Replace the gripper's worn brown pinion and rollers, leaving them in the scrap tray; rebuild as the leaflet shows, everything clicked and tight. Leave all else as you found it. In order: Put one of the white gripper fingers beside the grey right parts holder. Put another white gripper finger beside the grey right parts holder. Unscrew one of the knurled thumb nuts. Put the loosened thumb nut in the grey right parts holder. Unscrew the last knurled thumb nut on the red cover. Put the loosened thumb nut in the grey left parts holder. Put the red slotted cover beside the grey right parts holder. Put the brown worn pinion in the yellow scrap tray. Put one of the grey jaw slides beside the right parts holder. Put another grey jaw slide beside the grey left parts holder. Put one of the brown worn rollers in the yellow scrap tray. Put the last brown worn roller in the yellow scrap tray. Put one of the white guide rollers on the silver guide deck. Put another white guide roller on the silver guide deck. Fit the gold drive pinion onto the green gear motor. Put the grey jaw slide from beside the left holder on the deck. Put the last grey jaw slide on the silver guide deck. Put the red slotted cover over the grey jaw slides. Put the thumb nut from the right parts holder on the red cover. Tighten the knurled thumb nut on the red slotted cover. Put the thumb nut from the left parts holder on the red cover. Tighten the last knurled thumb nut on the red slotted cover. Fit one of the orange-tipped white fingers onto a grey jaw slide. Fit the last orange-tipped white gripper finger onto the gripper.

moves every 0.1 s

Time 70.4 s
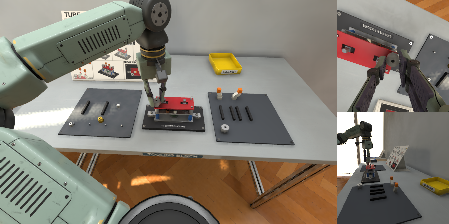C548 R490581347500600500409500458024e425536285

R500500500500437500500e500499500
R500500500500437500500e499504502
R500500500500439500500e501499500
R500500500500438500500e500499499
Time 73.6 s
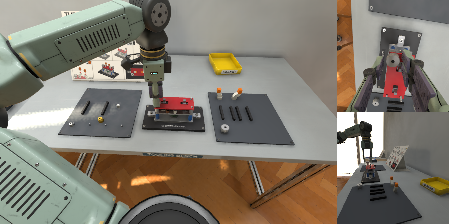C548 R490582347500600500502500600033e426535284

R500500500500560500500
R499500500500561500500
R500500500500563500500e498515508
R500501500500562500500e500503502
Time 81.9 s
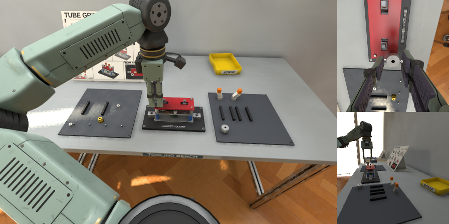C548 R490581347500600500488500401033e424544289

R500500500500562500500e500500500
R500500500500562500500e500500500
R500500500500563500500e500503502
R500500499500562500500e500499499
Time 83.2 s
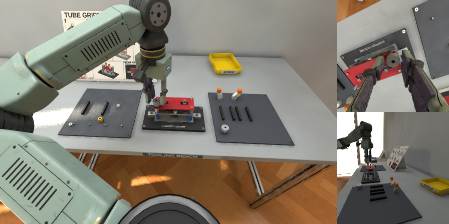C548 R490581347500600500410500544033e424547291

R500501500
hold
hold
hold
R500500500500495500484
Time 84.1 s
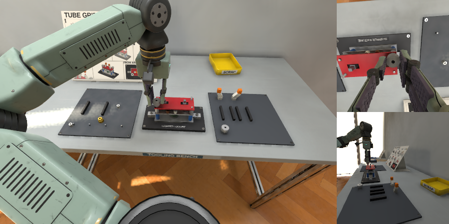C548 R490582347500600500400500502025e424542288

R500500500500437500500
R500500500500438500500e504485493
R500500500500439500490e502498501
R500500500500438500500e501498500
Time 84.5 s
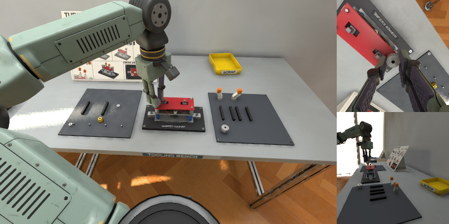C548 R490582347500600500436500423024e425536285

R500500500500437500500e501498500
R500500500500439500500e500501501
R500500500500438500500e500501501
R500500500500438500500e500500500
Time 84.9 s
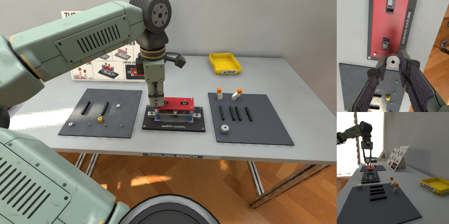C548 R490582347500600500521500402024e426535285

R500499500500439500500e499503501
R500499500500439500500e501498499
R500499500500438500500e501497499
R500499500500437500500e500500500
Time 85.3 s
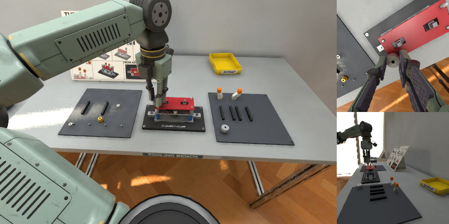C548 R490581347500600500583500445024e426535284

R500498500500438500500e500500500
R500498500500437500500e500499499
R500498500501438500500e499501500
R500499499500438500500e499502500
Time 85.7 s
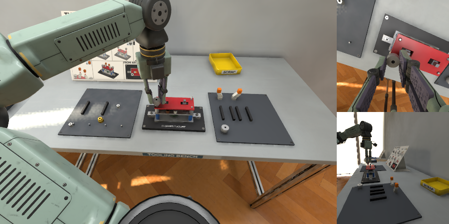C548 R489581347500600500595500531024e426535285

R500500499500438500500e500498499
R500499500500439500500e501497499
R501499500500439500500e501497499
R501499500500438500500e501498499
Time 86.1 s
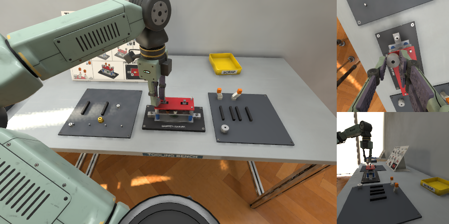C548 R490581347500600500524500597024e426534284

R500499500500442500500
R500499500500464500500e503489495
R500499500500486500500
hold
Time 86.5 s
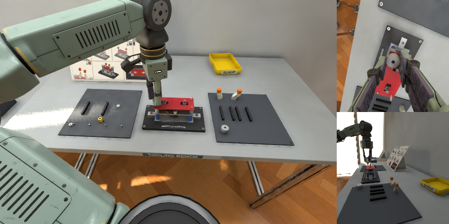C548 R490581347500600500469500595024e427531283

hold
R500494500
R499489500500503500500
R491489500500517500500
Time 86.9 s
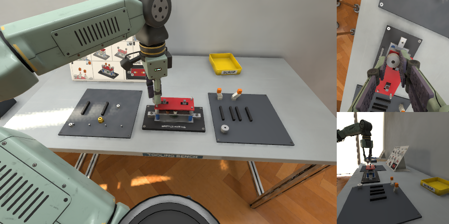C548 R490579347500600500470500595024e427531283

R482495501500533500500
R476506502500545500500
R473516502500551500500
R472521501500553501500e486528493
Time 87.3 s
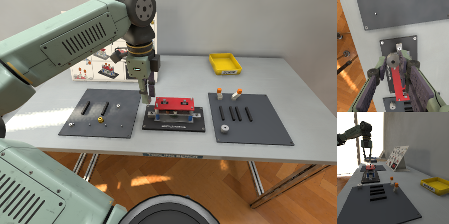C548 R481580347500600500528500596024e422541282

R471523502500555501500e489515486
R471523502500555501500e490512484
R472523502500555500500e491508483
R472524501500555500500e491513485
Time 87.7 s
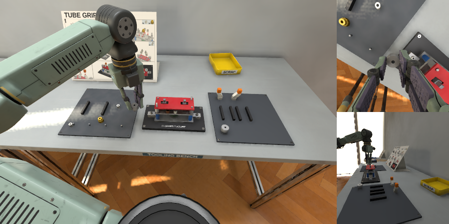C548 R469590348500600500588500547024e417547276

R473524501500552500500e492509484
R480524501500540500500e494509488
R487521501500524500500e496508493
R495516500501511500500e497510497
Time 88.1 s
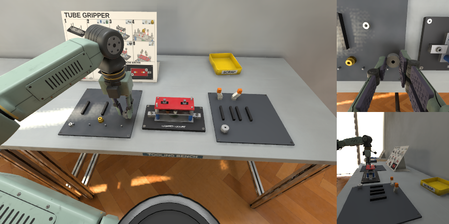C548 R460599348500600500600500492024e415551272

R498511500
R500505500
hold
hold
R500500500500500500540
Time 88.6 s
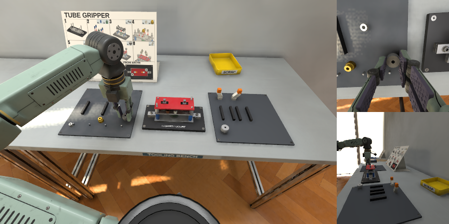C548 R459602348500600500599500489024e414553271

R500500500500500500540
R500500500500500500540
R500500500500500500540
R500500500500500500539
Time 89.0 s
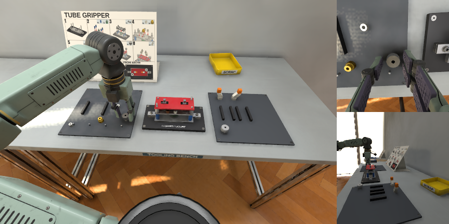C548 R459602348500600500599500489043e414553271

hold
hold
hold
hold
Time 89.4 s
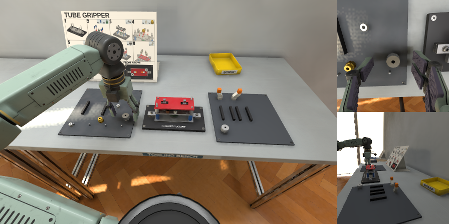C548 R459602348500600500599500489073e414553271

hold
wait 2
R500496500
R501489500
R506480500500505500500
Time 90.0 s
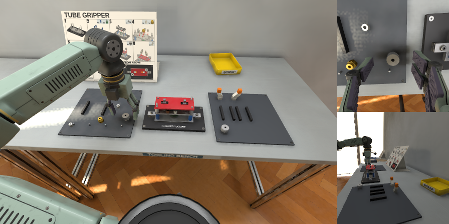C548 R459600348500600500599500489073e414552271

R514471501500514500500
R525464501499524500500
R534461502499532500500
R541467503500538500500e515483526
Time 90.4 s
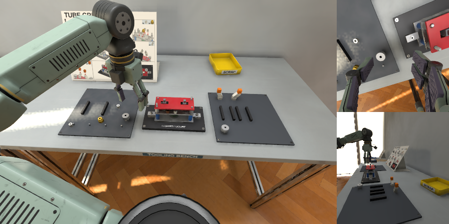C548 R471584349500600500588500453073e418547278

R546477503500544500500e518481527
R550488502500548500500e518491532
R552496503500550500500e519502538
R551500503500549500500
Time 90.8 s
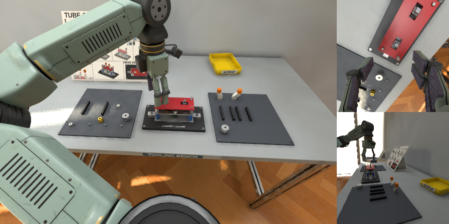C548 R492580350499600500537500407073e425543291

R546502503500544500500
R536505502500535499500e517499523
R522509501500521499500e509494509
R509509500500509500500e503494501
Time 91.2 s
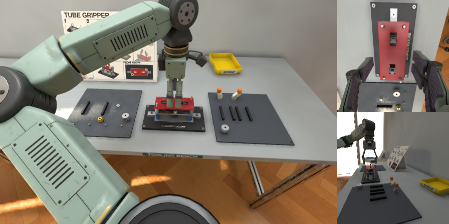C548 R504582351500600500497500400073e432543301

R503504500500503500500
hold
R500500500
hold
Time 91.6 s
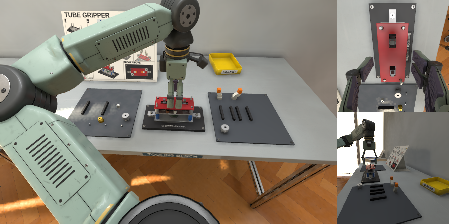C548 R505583351499600500494500400073e433542301

R499504500
R500510500500499500500
R500515500
R500515500
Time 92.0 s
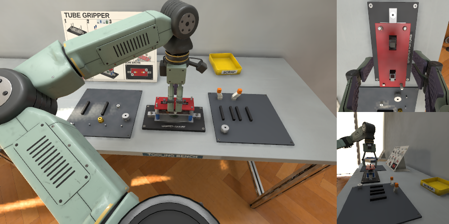C548 R505587351500600500495500400073e432544301

R500511500
hold
R500501500
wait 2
R500500500500500499479
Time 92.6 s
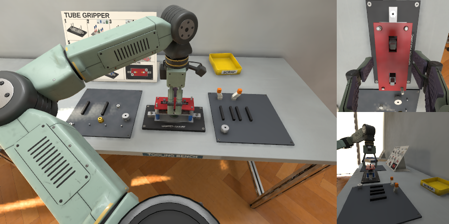C548 R505589351499600500495500400073e431545301

hold
R500500500500500500500
hold
hold
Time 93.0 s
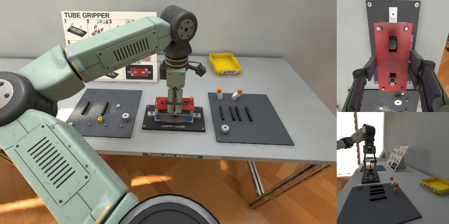C548 R505589351500600500495500400059e431546301

hold
hold
hold
R500500500500500500490
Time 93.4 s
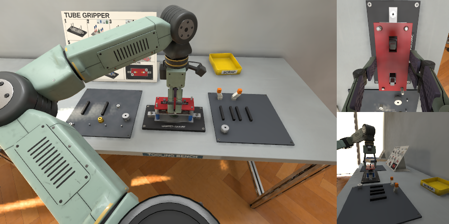C548 R505589351500600500495500400058e431546301

hold
R500496500
R500491500
R500485500
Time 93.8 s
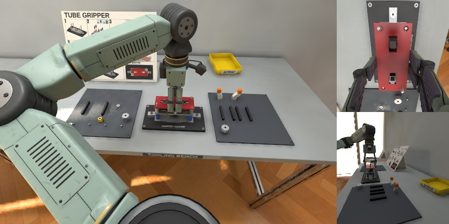C548 R505588351500600500495500400058e431545301

R501482500
R510483501
R525487501
R541492501
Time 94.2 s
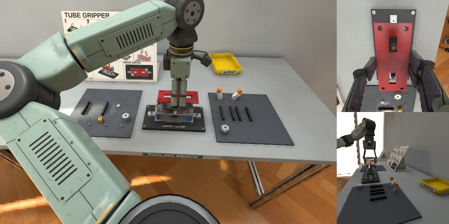C548 R508582351500600500495500400058e435541304

R554495502
R558500502
R560505502
R557515502
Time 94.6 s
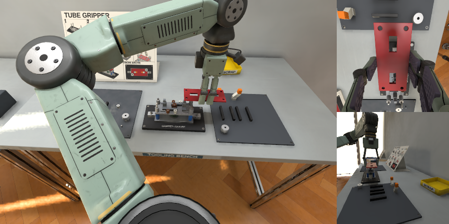C548 R533581352499600500495500400058e452536316

R551527502
R545537501
R539540501
R530536501
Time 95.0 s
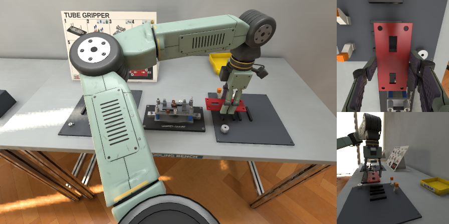C548 R552594352499600500495500400058e467540326

R518531501
R506522501
R501515500
R500508500
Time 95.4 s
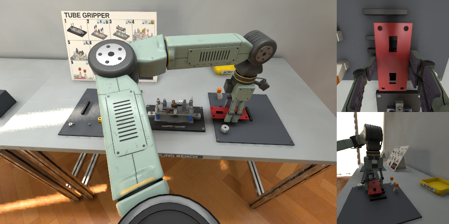C548 R557605352500600500495500400058e470544329

hold
hold
R500501500500501500515
hold
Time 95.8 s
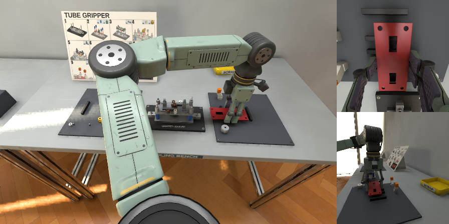C548 R557605352500600500494500400059e470544329

hold
hold
R500498500
R499492500
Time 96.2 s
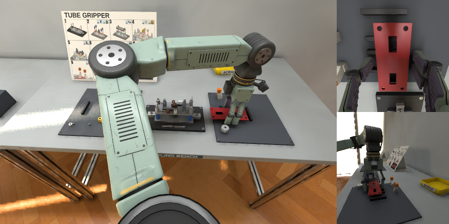C548 R557605352500600500494500400073e470544329

R497483500
R486473500500500499500
R473466500499501498500
R462461499499502496500
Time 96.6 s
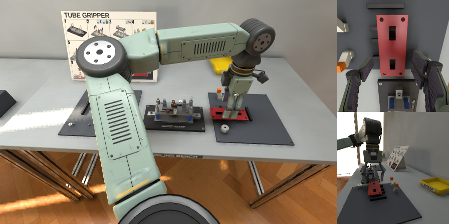C548 R552595352502600500494500400073e464541325

R456461499499502496500
R451465499499502496500
R448472498499503496500
R444480498499503495500
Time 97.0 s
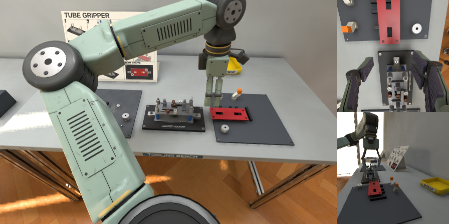C548 R535582352507600499491500400073e447539314

R442486499499503495500
R446490499499503496500
R451492499499502496500
R466499499
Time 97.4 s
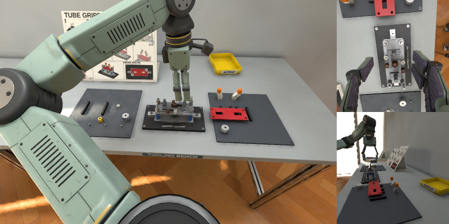C548 R512575351515599498487500401073e432546302

R481507499499501499500
R493507500
hold
hold
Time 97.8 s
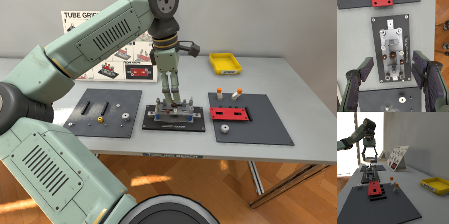C548 R504577351517599497485500401073e428548299

hold
R500504500500500500460
R500507500500500500460
R500510500500500500460
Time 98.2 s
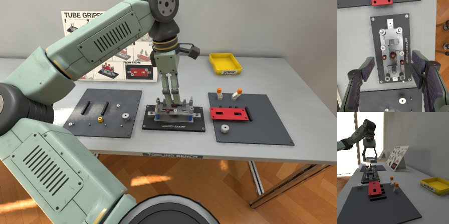C548 R504578351517599497485500401069e428549299

R500510500500500500460
R500510500500500500460
R500509500500500500467
R500509500
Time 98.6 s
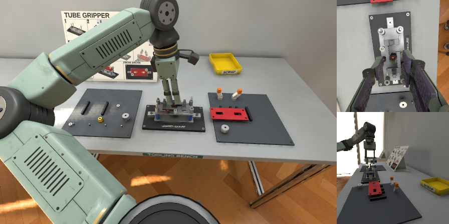C548 R504583351517599497485500401031e428551299

R500509500
R500510500
R500510500
R500512500
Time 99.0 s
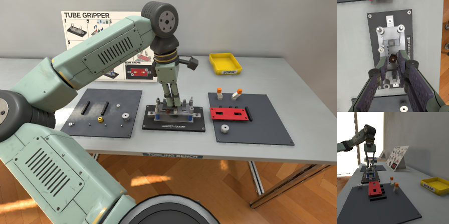C548 R504586351517599497485500401021e427553299

R500512500
R500508500
hold
hold
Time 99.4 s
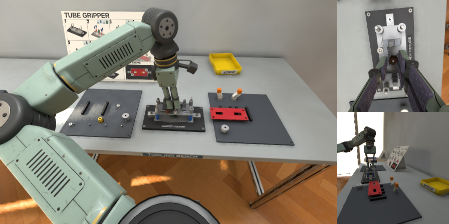C548 R504590351517599497485500401021e426555299

hold
R500501500500500500479
hold
hold
R500500500
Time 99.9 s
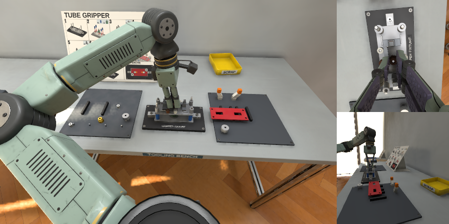C548 R504590351516599497485500401012e426555299

hold
hold
hold
hold
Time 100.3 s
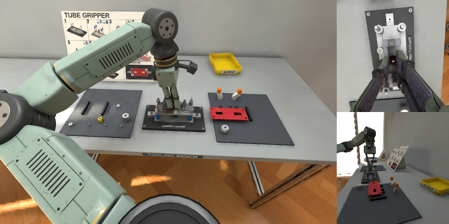C548 R504590351517599497486500401011e426555299

R500501500
R500503500
R499503500500500498500
R499503500500500496500
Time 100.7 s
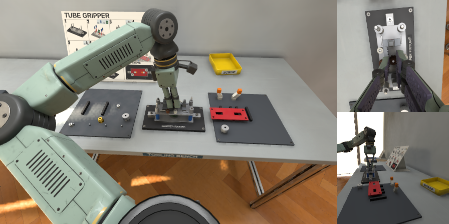C547 R504590351517598498486500401011e426556299

R499502501499500494500
R499502501499500492500
R499502501499500493500
R499502500
